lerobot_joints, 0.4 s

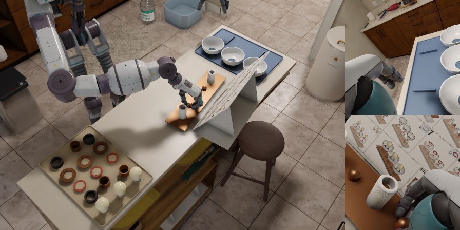R joints 89 18 -78 90 47 -65 37, 757 157 42, -1 -2 -100, 81 59 -1, 20, tips 21 38 153, 34 78 154, 8 80 154. L joints 116 120 -93 137 56 -76 67, 382 612 194, 1 0 -100, -70 -71 0, 119, tips 22 14 152, 34 -130 153, 9 -130 155. Torso joints 489. Camera 1557 -551 1267, -50 38 -78, 60 80 0
{"right_j1.pos": 89.0, "right_j2.pos": 17.9, "right_j3.pos": -77.7, "right_j4.pos": 90.3, "right_j5.pos": 47.1, "right_j6.pos": -65.1, "right_j7.pos": 36.8, "right_grip.pos": 17, "right_thumb_x.pos": 20.9, "right_thumb_y.pos": 38.0, "right_thumb_z.pos": 152.8, "right_index_x.pos": 33.8, "right_index_y.pos": 78.1, "right_index_z.pos": 153.9, "right_middle_x.pos": 8.4, "right_middle_y.pos": 79.5, "right_middle_z.pos": 153.9, "left_j1.pos": 116.5, "left_j2.pos": 119.5, "left_j3.pos": -92.9, "left_j4.pos": 137.2, "left_j5.pos": 55.8, "left_j6.pos": -75.9, "left_j7.pos": 66.6, "left_grip.pos": 100, "left_thumb_x.pos": 21.9, "left_thumb_y.pos": 13.5, "left_thumb_z.pos": 151.6, "left_index_x.pos": 33.9, "left_index_y.pos": -130.1, "left_index_z.pos": 153.4, "left_middle_x.pos": 8.7, "left_middle_y.pos": -129.8, "left_middle_z.pos": 154.8, "t1.pos": 489.0}

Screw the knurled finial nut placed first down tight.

{"right_j1.pos": 91.0, "right_j2.pos": 18.9, "right_j3.pos": -78.1, "right_j4.pos": 84.0, "right_j5.pos": 71.1, "right_j6.pos": -55.7, "right_j7.pos": -0.9, "right_grip.pos": 12, "right_thumb_x.pos": 21.6, "right_thumb_y.pos": 43.7, "right_thumb_z.pos": 151.5, "right_index_x.pos": 32.9, "right_index_y.pos": 76.3, "right_index_z.pos": 153.9, "right_middle_x.pos": 9.2, "right_middle_y.pos": 77.3, "right_middle_z.pos": 153.0, "left_j1.pos": 116.5, "left_j2.pos": 119.5, "left_j3.pos": -92.9, "left_j4.pos": 137.2, "left_j5.pos": 55.9, "left_j6.pos": -75.9, "left_j7.pos": 66.6, "left_grip.pos": 100, "left_thumb_x.pos": 21.8, "left_thumb_y.pos": 13.6, "left_thumb_z.pos": 151.5, "left_index_x.pos": 33.1, "left_index_y.pos": -129.6, "left_index_z.pos": 153.3, "left_middle_x.pos": 8.7, "left_middle_y.pos": -129.9, "left_middle_z.pos": 154.8, "t1.pos": 489.0}
